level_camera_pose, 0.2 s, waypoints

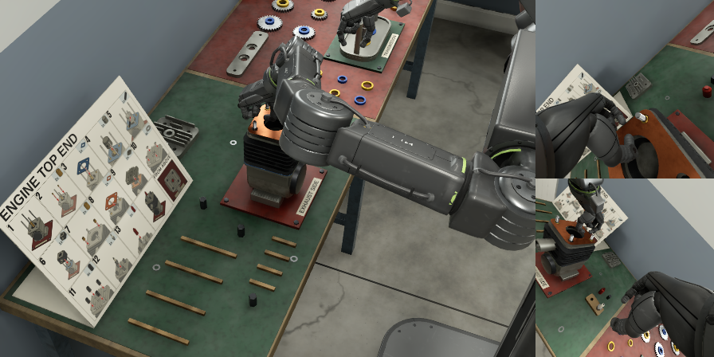R 194 882 1241, -1 100 -1, -99 0 12, 16, tips 13 19 104, 13 60 105, 5 36 62, -8 34 55, -18 33 50. L -13 956 1067, 5 100 -5, 94 -7 -35, 9, tips 14 -23 91, 15 -53 91, 5 -37 57, -8 -34 51, -18 -34 46. Base. Camera 1954, 0 73 68, 100 -1 0
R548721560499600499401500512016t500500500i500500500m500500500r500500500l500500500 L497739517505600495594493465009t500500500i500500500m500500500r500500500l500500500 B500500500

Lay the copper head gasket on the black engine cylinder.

R548721560499600499401499512016 L497739517505600495593493465000t499495497i500504499
